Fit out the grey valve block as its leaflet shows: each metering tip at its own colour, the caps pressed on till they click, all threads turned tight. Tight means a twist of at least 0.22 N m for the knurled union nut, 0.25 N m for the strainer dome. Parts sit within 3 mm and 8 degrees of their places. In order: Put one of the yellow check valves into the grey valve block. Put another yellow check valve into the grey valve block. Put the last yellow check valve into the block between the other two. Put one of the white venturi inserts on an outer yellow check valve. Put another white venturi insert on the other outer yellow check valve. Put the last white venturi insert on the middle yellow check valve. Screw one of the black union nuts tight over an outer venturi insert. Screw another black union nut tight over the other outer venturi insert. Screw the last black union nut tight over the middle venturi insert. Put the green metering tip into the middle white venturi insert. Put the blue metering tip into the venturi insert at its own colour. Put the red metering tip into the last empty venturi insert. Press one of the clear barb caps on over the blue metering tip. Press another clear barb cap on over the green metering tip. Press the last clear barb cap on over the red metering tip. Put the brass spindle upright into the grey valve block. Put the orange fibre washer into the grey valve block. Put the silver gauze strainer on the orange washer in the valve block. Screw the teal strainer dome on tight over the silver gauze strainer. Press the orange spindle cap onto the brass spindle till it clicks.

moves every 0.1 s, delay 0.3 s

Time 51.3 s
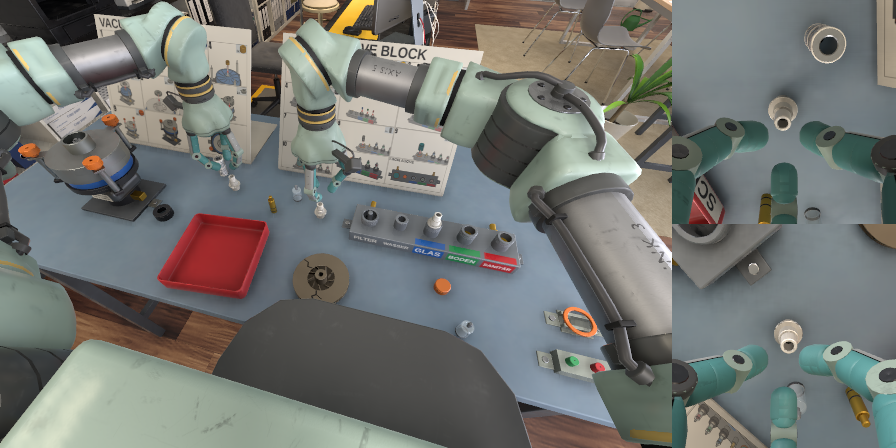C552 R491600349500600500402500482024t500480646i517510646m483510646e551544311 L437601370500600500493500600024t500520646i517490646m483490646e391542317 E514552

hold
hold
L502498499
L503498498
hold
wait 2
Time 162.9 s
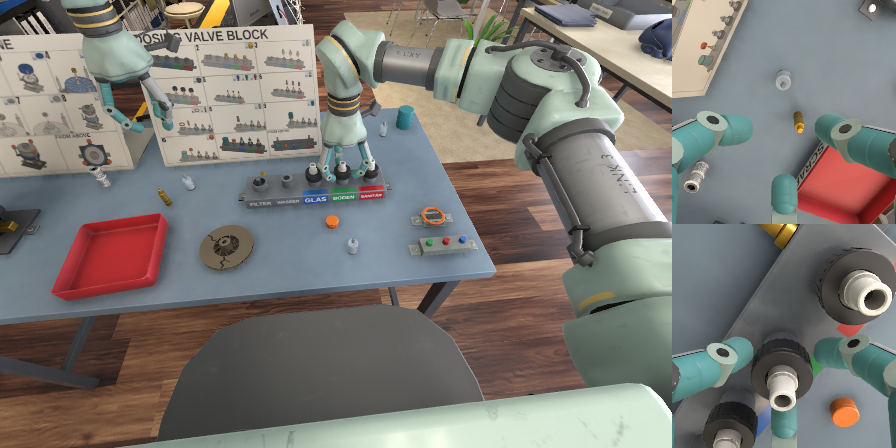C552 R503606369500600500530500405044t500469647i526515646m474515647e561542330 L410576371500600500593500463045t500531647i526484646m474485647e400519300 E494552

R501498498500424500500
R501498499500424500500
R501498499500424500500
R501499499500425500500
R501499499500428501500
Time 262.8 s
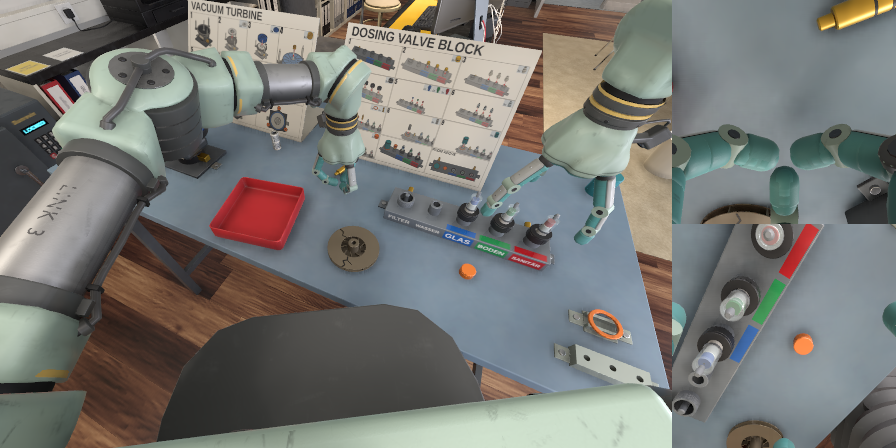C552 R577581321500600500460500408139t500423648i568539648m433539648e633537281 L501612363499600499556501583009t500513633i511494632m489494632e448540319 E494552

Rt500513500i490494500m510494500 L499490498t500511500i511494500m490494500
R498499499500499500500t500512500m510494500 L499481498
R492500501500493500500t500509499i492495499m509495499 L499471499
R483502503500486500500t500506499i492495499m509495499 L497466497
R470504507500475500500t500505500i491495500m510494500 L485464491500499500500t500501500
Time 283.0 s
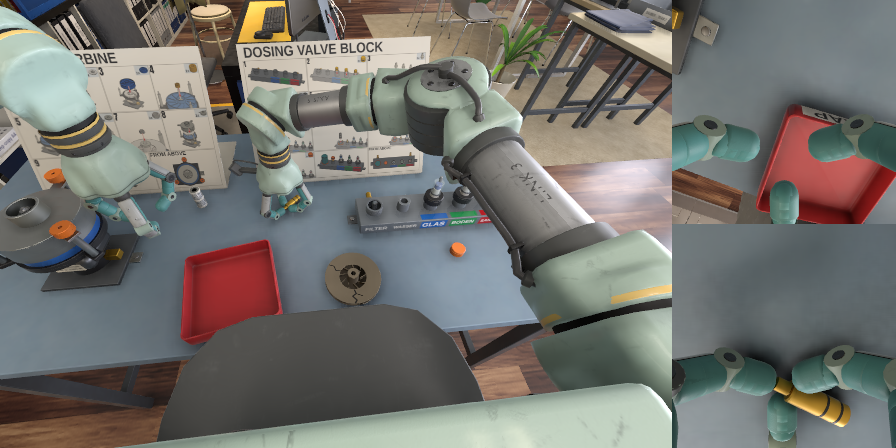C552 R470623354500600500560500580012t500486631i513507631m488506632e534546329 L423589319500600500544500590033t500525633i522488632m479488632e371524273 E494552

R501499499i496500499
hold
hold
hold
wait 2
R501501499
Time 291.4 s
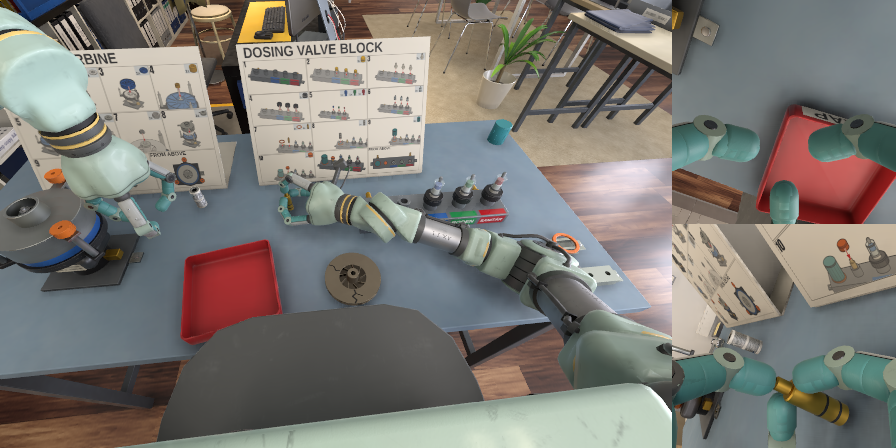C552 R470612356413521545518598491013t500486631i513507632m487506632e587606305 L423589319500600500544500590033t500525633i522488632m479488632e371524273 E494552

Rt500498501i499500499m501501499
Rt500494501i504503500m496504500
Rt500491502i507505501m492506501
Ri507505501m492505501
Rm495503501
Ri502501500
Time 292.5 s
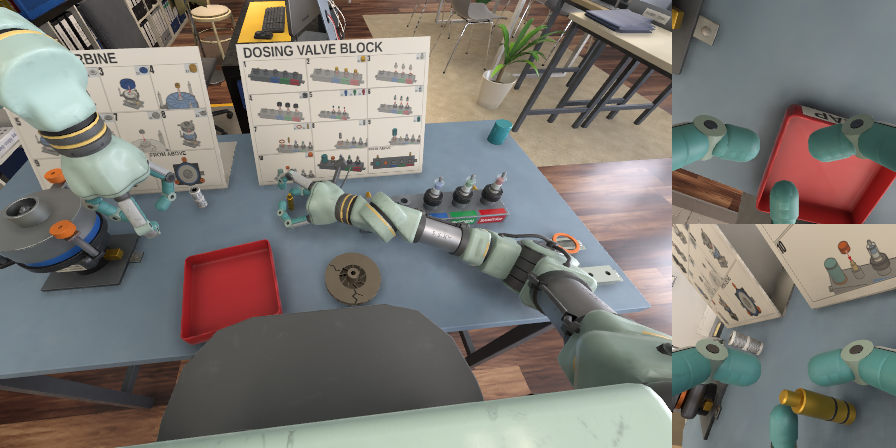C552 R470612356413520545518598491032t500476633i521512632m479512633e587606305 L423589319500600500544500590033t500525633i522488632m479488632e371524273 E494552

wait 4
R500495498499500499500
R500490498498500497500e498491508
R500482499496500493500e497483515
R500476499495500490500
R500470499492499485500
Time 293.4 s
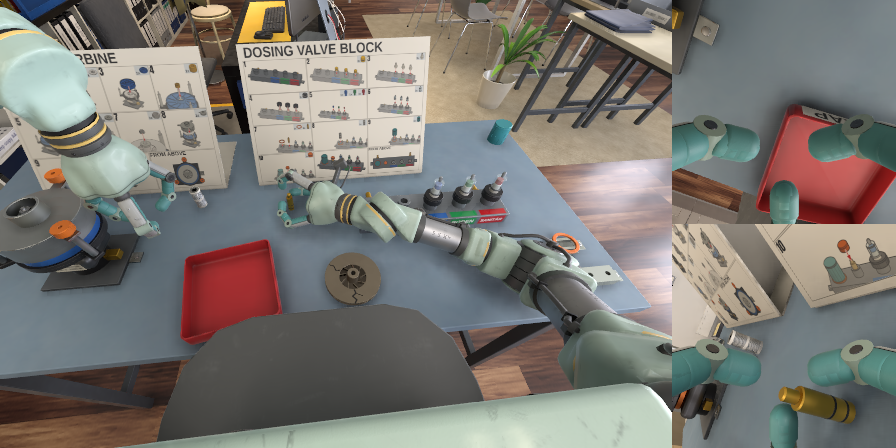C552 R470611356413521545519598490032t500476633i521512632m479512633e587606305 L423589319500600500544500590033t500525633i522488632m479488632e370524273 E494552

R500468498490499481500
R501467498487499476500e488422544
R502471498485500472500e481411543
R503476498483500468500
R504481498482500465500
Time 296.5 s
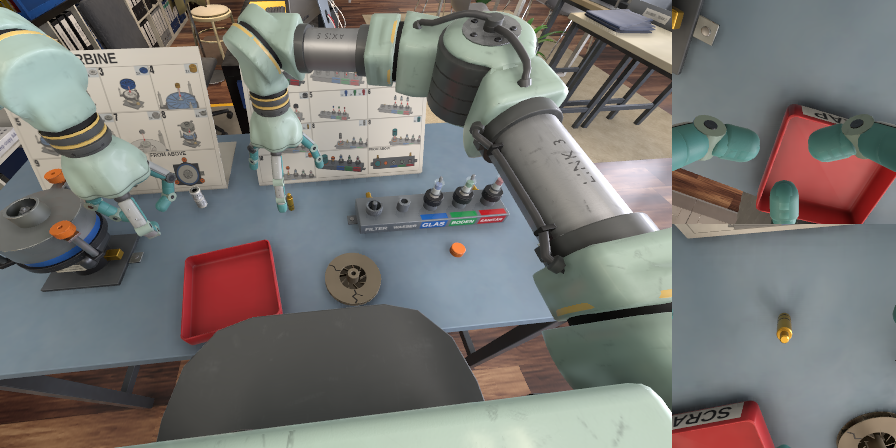C552 R473597354500600500589500454142t500419647i570541647m430540647e539535328 L423589319500600500544500590033t500525633i522488632m479488632e371524273 E494552

R501499498t500511500i490494500m510494500 L499500522
Rt500508499i491495499m509495499 L498501538
Rt500505500i491494500m509495500 L497502551
R501499499t500505500i490494500m510494500 L497503562
Rt500505500i490494500m510494500 L496503566
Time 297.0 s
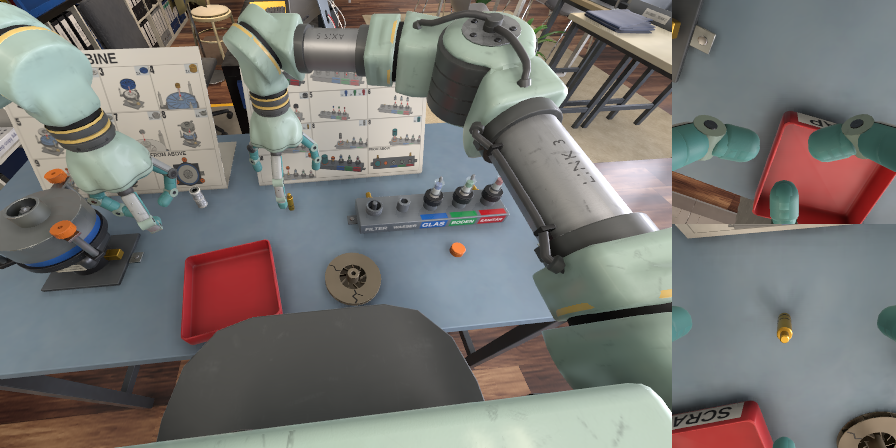C552 R473597354500600500589500454122t500431647i560535647m440535647e539535328 L423589323500600500544500590033t500525633i522488632m479488632e372524274 E494552

Rt500507500i490494500m510494500 L496503564
Rt500508500i490494500m510494500 L496502556
Rt500508500i490494500m510494500 L497501544
Rt500508500i490494500m510494500 L498501530
Rt500509500i489494500m510494500 L500500517
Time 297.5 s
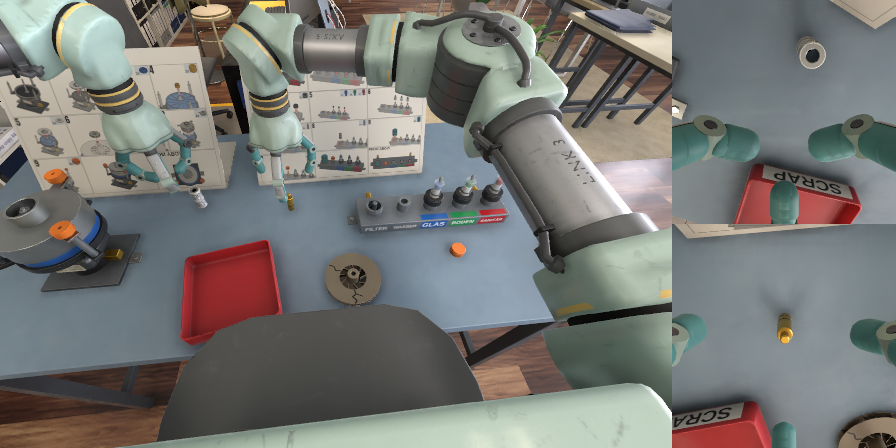C552 R473597354500600500589500454093t500441647i545526647m455526647e539535328 L421591347500600499544501590033t500525633i522488632m479488632e381525287 E494552

Rt500508500i489494500m511494500
Rt500511500i489494500m511494500
Rt500512500i489494500m511494500 L501498500
Rt500512500i490494500m510494500
Rt500513500i495497500m505497500
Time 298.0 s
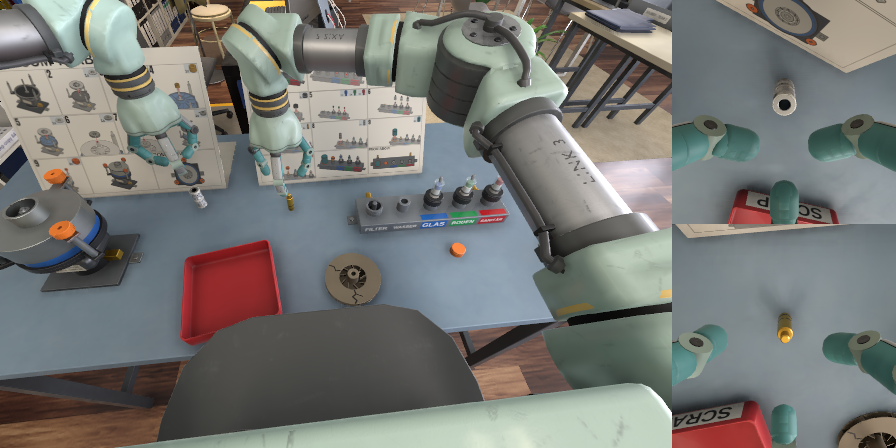C552 R473597354500600500589500454060t500454647i530517647m470517647e539535328 L420592357500600499544500590033t500525633i522488632m479488632e388526294 E494552

Rt500513500i496498500m504498500
Rt500507499i498499499m502499499
Ri493496497m507496497
Rt500505500i499499500m501499500
Rt500503499i497499499m503499499
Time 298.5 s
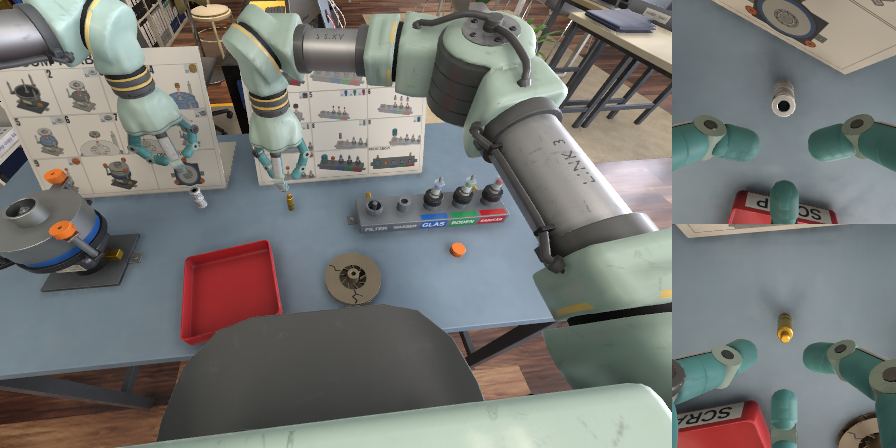C552 R473597354500600500589500454031t500474647i519511647m481511647e539535328 L420592357500600500544500590033t500525633i522488632m479488632e388526294 E494552

Rt500505498i495497498m505497498
Rt500501501i502501501m498501501
Rt500500501
Rm496502502
hold
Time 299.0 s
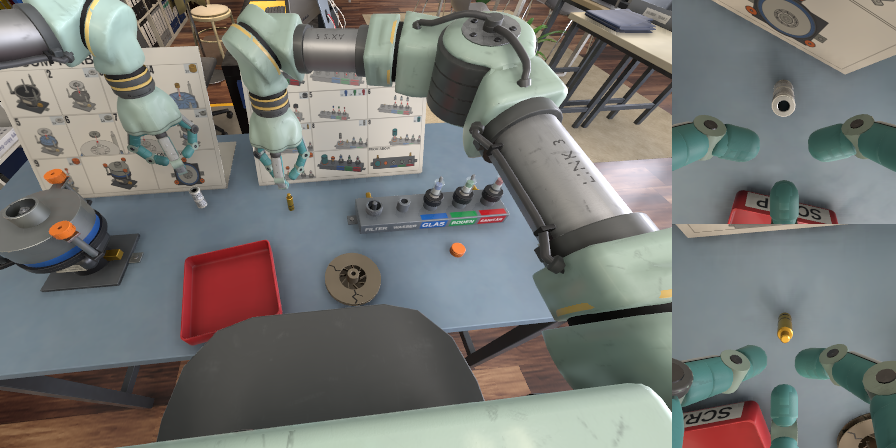C552 R473597354500600500589500454018t500480645i513508645m486508645e539535328 L420592357500600500544500590033t500525633i522488632m479488632e388526294 E494552

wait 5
R501502499
R501510500
R502520500
R502530500
R502535500500500501500
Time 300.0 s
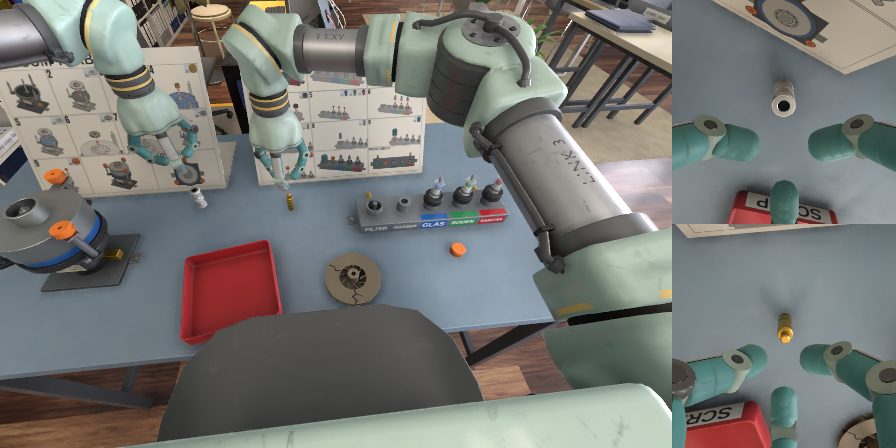C552 R473598354500600500589500454025t500479646i518510647m483510647e539535328 L420592357500600500544500590033t500525633i522488632m479488632e388526294 E494552

R501533499
R501527499
R501519498
R501512498500500500500
hold
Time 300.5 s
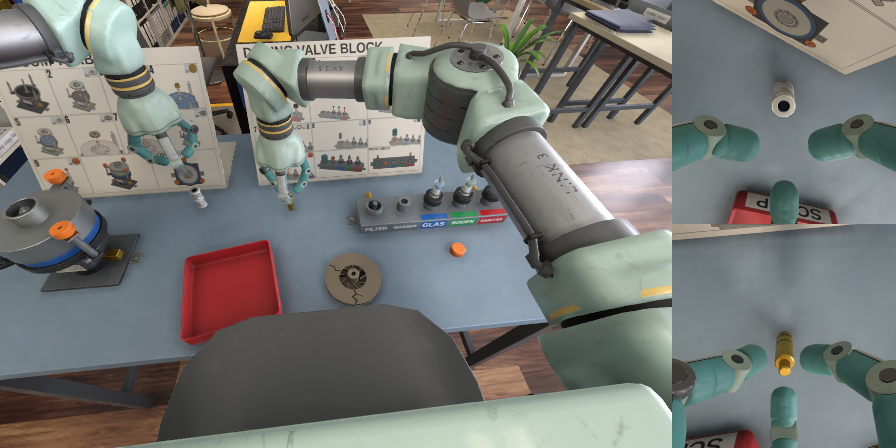C552 R473609354500600499589500454025t500479646i518510647m483510647e539542329 L420592357500600500544500590033t500525633i522488632m479488632e388526294 E494552

R501502499
hold
hold
hold
Lt500501501i500499501m499499501
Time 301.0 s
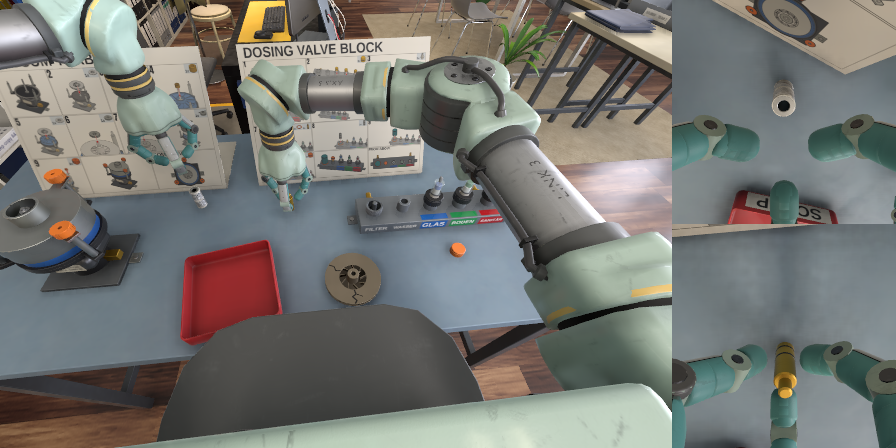C552 R473614354500600499589500454025t500479646i518510647m483510647e539545329 L420592357500600500544500590033t500525633i522488632m479488632e388526294 E494552

Lt500509507i508495508m492495508
Lt500525514i525486515m475486515
Lt500545514i539477514m461477514
Lt500541506i536479506m464479506
Lt500530499i525485499m475485499
Lt500515497i513493497m487493497
hold
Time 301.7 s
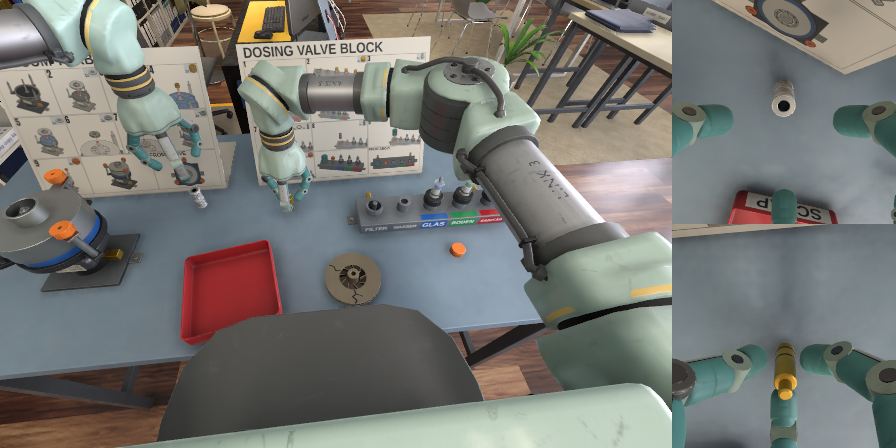C552 R473614354500600499589500454025t500479646i518510647m483510647e539546329 L420592357500600500544500590087t500551648i545474648m455474648e388526294 E494552

hold
Rt500504500i496498500m504498500 Lm499499500
R502500499t500510500m505497500
Rt500507501i495497500
Rt500505500i495497500m505497500
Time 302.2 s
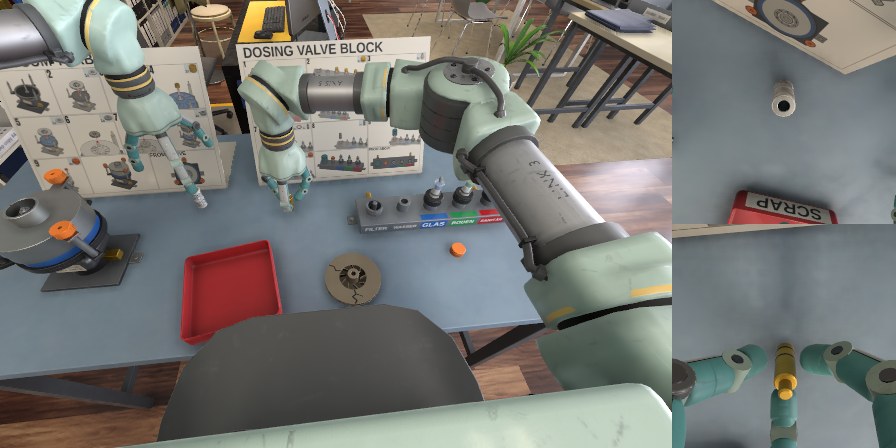C552 R473614354500600499589500454025t500479646i518510647m483510647e539546329 L420592357500600500544500590142t500582646i570459647m430460646e388526294 E494552

Rt500503500i495497500m504498500
Rt500505497i494497496m506496496
Rt500510494i488493492m512493492
Rt500513493i486492490m515492490
Ri485491490m516491490
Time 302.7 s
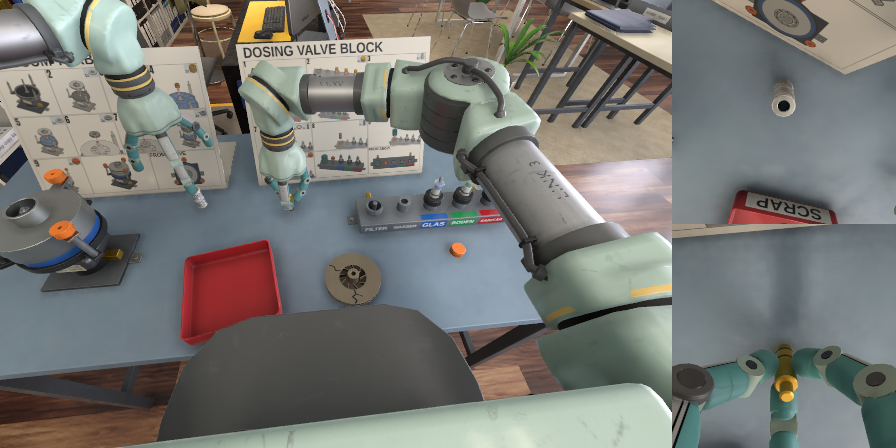C552 R473614354500600499589500454011t500487647i512507647m488507647e539546329 L420592357500600500544500590142t500582646i571459646m429459647e388526294 E494552

Rt500513493i484491490
hold
hold
hold
R501497499 Lt500490500i492504500m507504500
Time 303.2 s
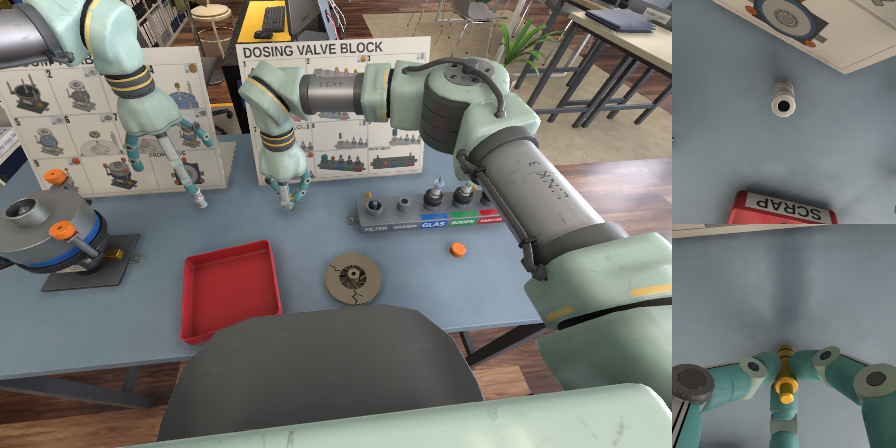C552 R473614354500600499589500454008t500489646i511506646m489506646e539546329 L420592357500600500544500590142t500582646i571459646m429459647e388526294 E494552

R501495499 Lt500487500i489506500m510506500
R501492499 Lt500488500i490506500m510506500
R501490498 Lt500492500i490506500m509505500
R501489498 Lt500494500i490506500m510506500
R501490498 Lt500495500i490506500m509506500
R501492499 Lt500495500i490506500m509506500
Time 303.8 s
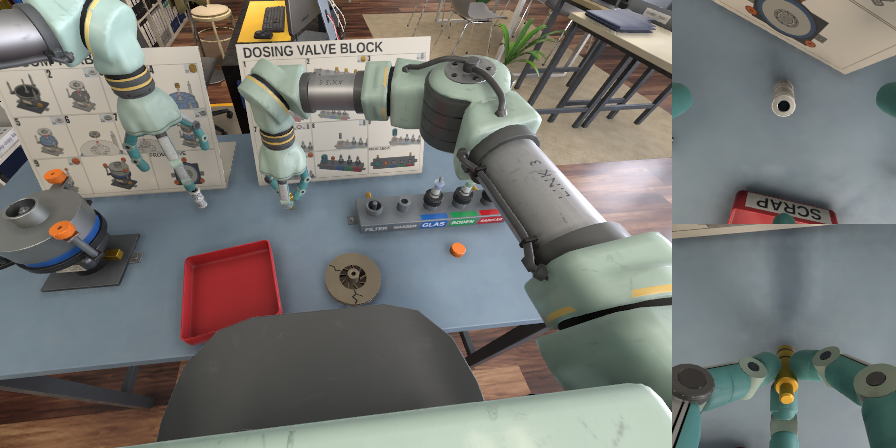C552 R473613354500600499589500454008t500489646i511506646m489506646e539545329 L420592357500600500544500590121t500569647i559466647m440465647e388526294 E494552

Lt500493500i490506500m510505500
Lt500492500i490506500m510505500
Lt500491500i490506500m510505500
Lt500491500i490506500m510506500
Rm516490489 Lt500492500i489506500m510506500
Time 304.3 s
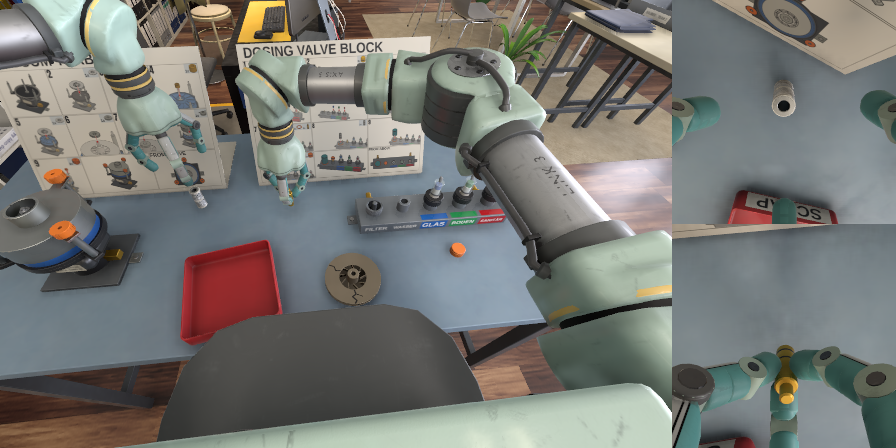C552 R473611354500600499589500454008t500489646i511506646m489506646e539543329 L420592357500600500544500590091t500559647i544475647m455474647e388526294 E494552

Lt500490500i489506500m511506500
Lt500488500i489506500m511507500
Lt500488500i495503500m511506500
Lt500488500i495503500m505503500
Lt500488500m504502500
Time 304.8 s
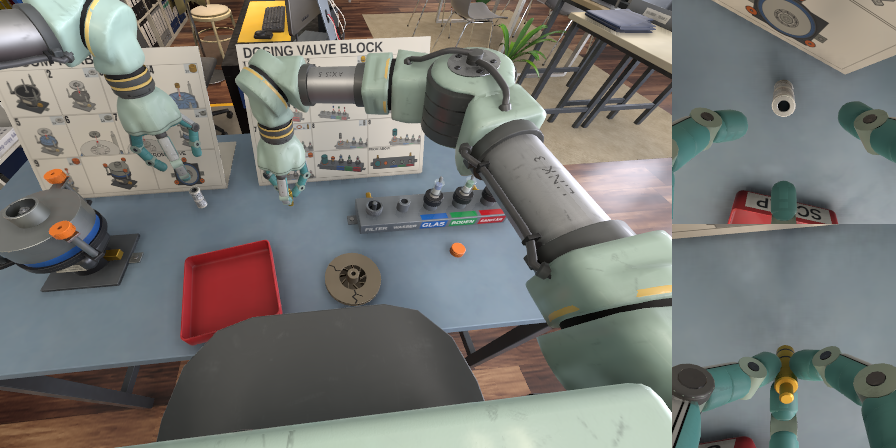C552 R473610354500600499589500454008t500489646i511506646m489506646e539543329 L420592357500600500544500590058t500544647i528484647m470482647e388526294 E494552

Lt500498500i496502499m504503499
Lt500496498i492505497m509505497
Lt500498500i499500500m501501500
R507496498 Lt500495499i497502499m503502499
R515492497500499500500 Lt500494499i496502498m504502498
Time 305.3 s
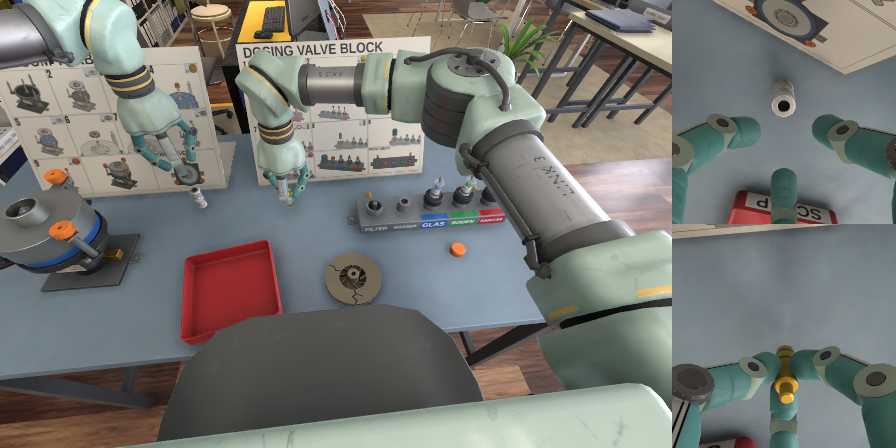C552 R473610354500600499589500454008t500489646i511506646m489506646e539543329 L420592357500600500544500590036t500530647i521488646m479488647e388526294 E494552

R529487496500498500500 Lt500498501i503499501m497498501
R541482495500497500500 Lt500500501
R552478494500496500500
R559475493500495500500
R563474493500495500500
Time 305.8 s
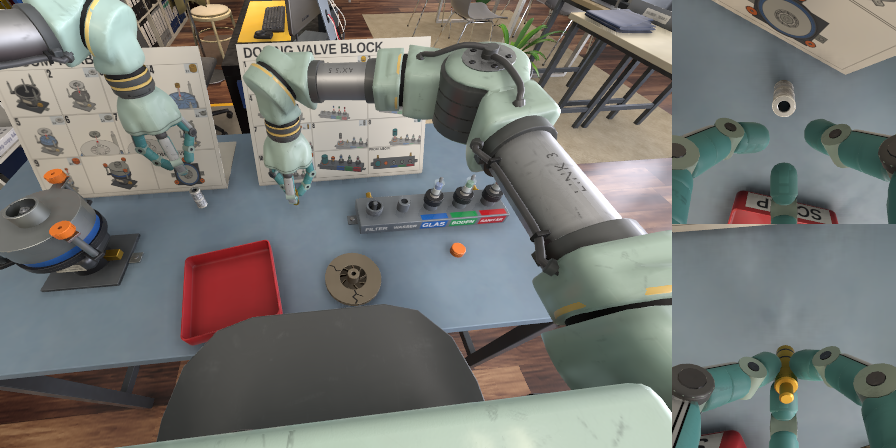C552 R478608354500600499589500455008t500489646i511506646m489506646e543542329 L420592357500600500544500590027t500524646i518490645m482490646e388526294 E494552

R564474493500495500500e561486491
R565476492500495500500
R565477492500495500500
R566478492500495500500
R567480492500495499500
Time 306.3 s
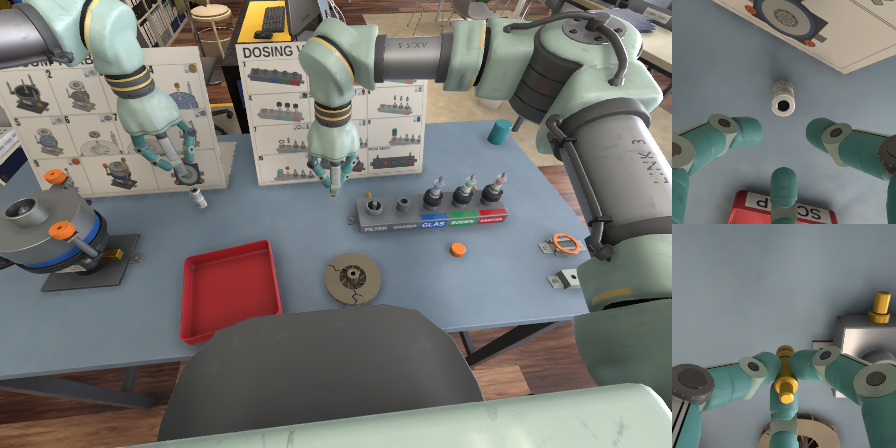C552 R500599352499600500592501460008t500489646i511506646m489506646e564535329 L420592357500600500544500590032t500524647i521488647m479488647e388526294 E494552

R563485492500495499500
R558490492499495499500
R546498494499496500500
R532505495
R518507497
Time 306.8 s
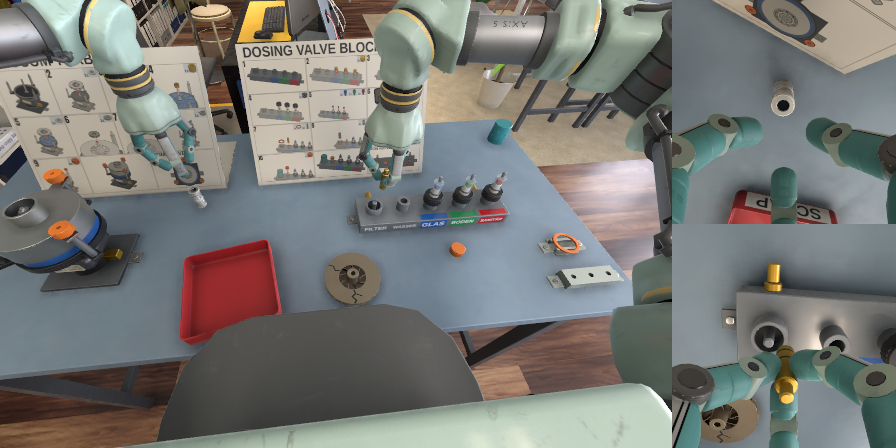C552 R525592350500600501594501467008t500489646i511506646m489506646e588530321 L420591357500600500544500590032t500524647i521488647m479488647e388526294 E494552

R509505498
hold
hold
hold
hold
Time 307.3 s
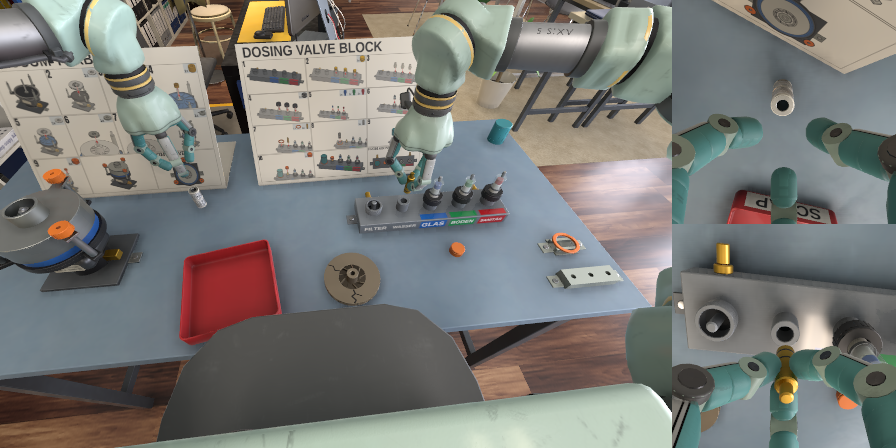C552 R535594348499600500595500469008t500489646i511506646m489506646e598531316 L420592357500600500544500590032t500524647i521488647m479488647e388526294 E494552

hold
R499499499
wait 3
R500498499
hold
Ri483492490m516490490
hold
R500500499
R499503500500500499500
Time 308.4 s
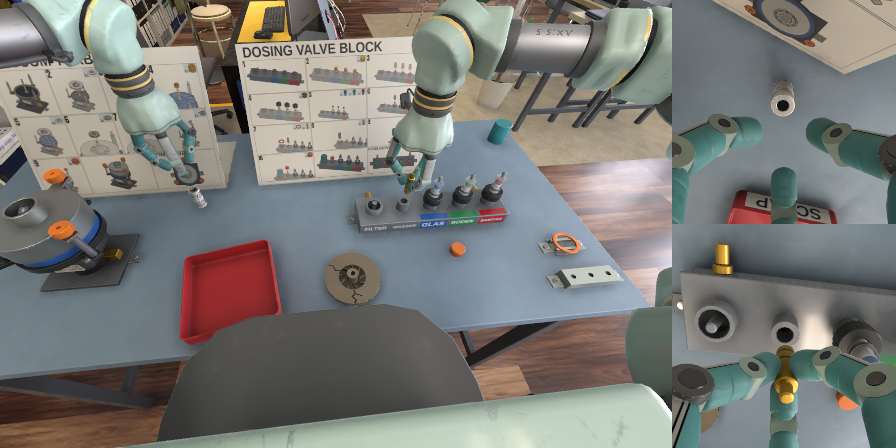C552 R535594348500600499595500469008t500489646i511506646m489506646e598531316 L420591357500600500544500590032t500524647i521488647m479488647e388526294 E494552

R499505500499500499500
R499506500
R499506500499499499500
R499507500499499499500
R500507499
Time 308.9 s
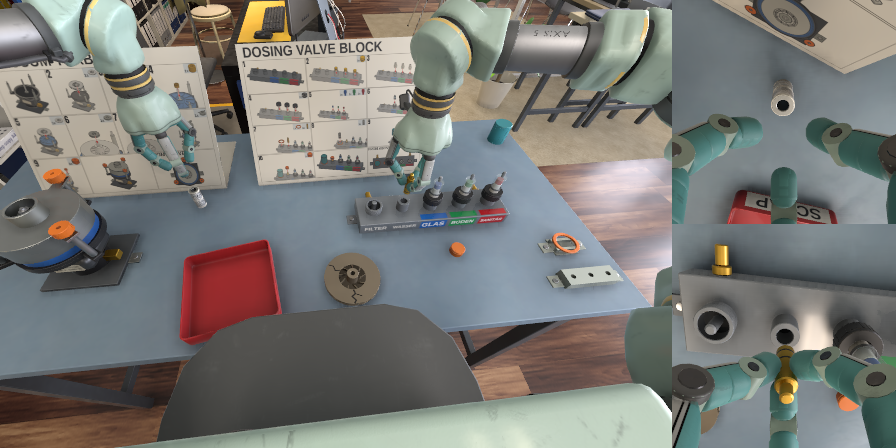C552 R535595349500600499595500469008t500489646i511506646m489506646e598531317 L420591357500600500544500590032t500524647i521488647m479488647e388526294 E494552

R500507499
R500507499
R500506499
R500507499
R501507499
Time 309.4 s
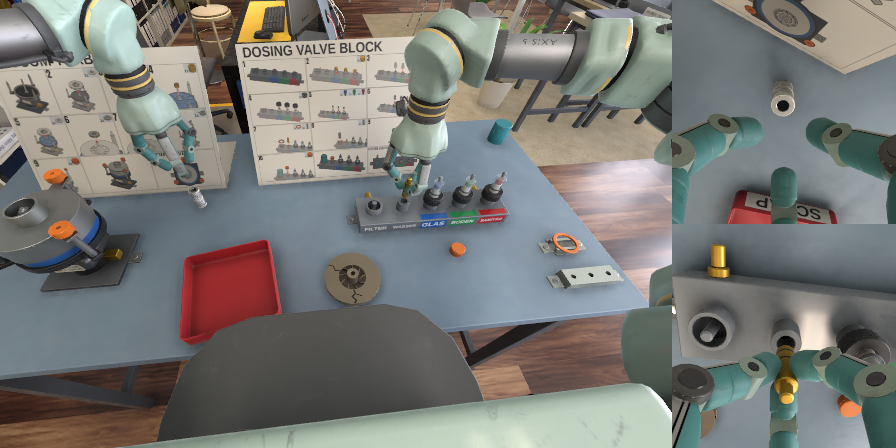C552 R535598349501600498595498470008t500489646i511506646m489506646e597533318 L420592357500600500544500590032t500524647i521488647m479488647e388526294 E494552

R501507499
R501506499
R500506498
R500506498
R500507499
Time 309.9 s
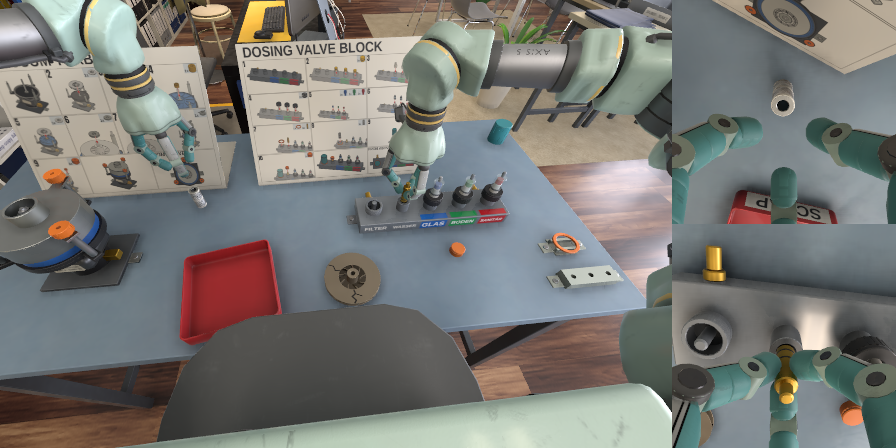C552 R535601349501600498595498470008t500489646i511506646m489506646e597535318 L420592357500600500544500590032t500524647i521488647m479488647e388526294 E494552

R500507499
R500506499
R500505499
hold
hold
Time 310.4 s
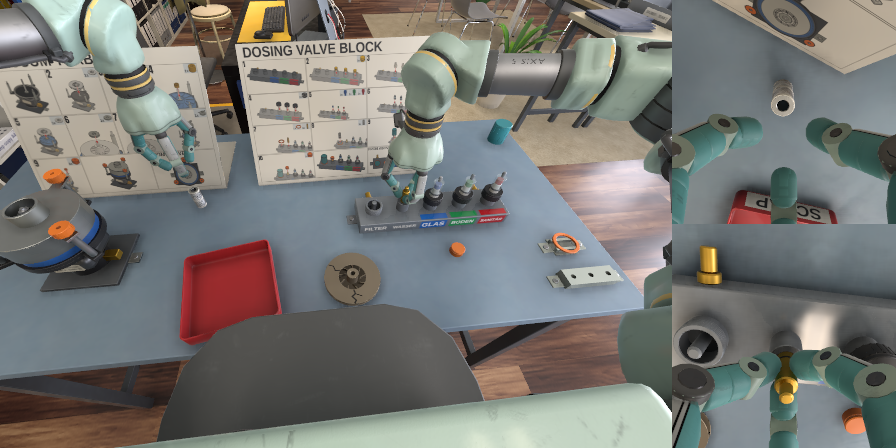C552 R535604349501600498595498470008t500489646i511506646m489506646e597536318 L420592357500600500544500590032t500524647i521488647m479488647e388526294 E494552

hold
hold
Rt500507496i490495494m510494494 L500505499
R500498499t500501499i498499499m502499499 L500513499
R500497499t500499500i501501500m499501500 L500525499500500501500
R500496499t500498500i502501500m498501500 L500533499
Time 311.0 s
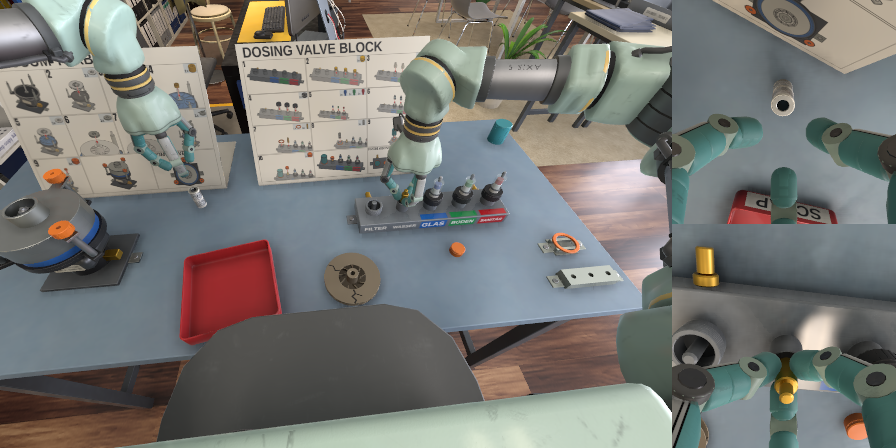C552 R535606349501600498595498470008t500489646i511506646m489506646e597537319 L420592357500600500544500590032t500524647i521488647m479488647e388526294 E494552

R500490499t500497500i503502500m497501500 L500537498
R500484499t500493500i505503500m495503500 L500535498
R500475499t500485500i512507500m488507500 L500529498
R502467498t500478500i518510500m482511500 L500523498
R507458497500498500500 L500516499
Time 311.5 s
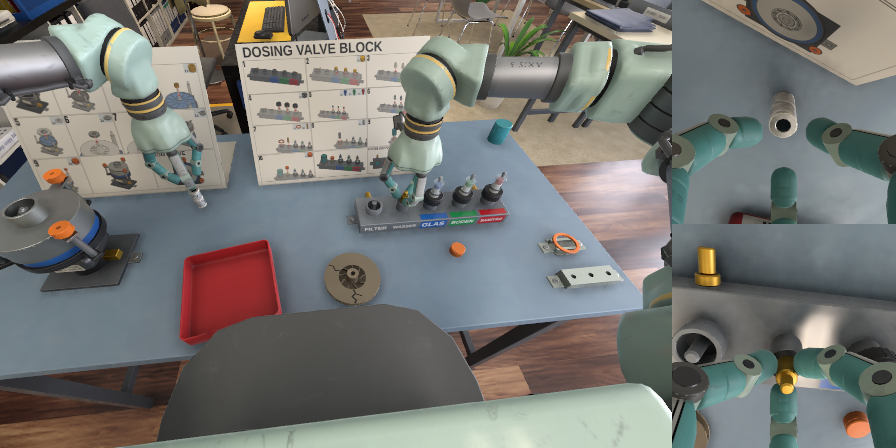C552 R535604349501600498595498470015t500486646i514508646m486508646e597537318 L420602357499600500544501590032t500524647i521488647m479488647e387531295 E494552

R515453494500496500500t500490500 L500511499
R530456491500494500500 L501506499
R545463486500492500500 L501502499
R558475483500492500500
R565485481500491500500
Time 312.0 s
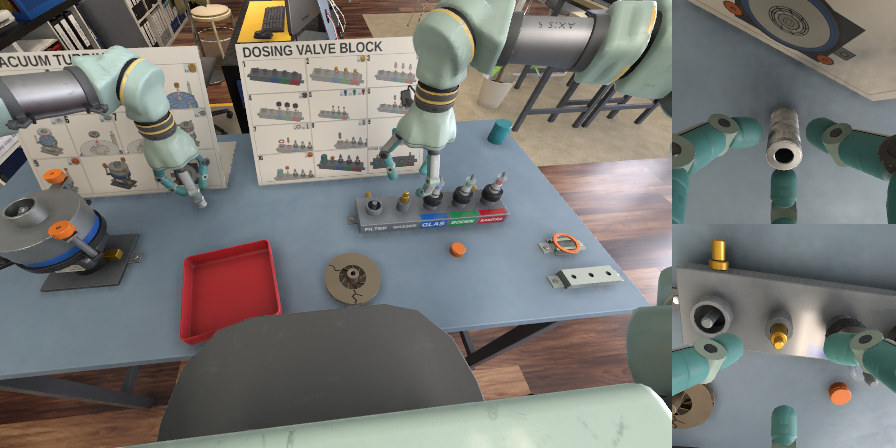C552 R537591348501600498596498472059t500462646i532518646m468519646e598529316 L419611357499600500544501590032t500524647i521488647m479488647e387536296 E494552

R567495481500491500500
R568502481500491500500
R567507481501491500500
R567511481501491500500
R566515480500491500500
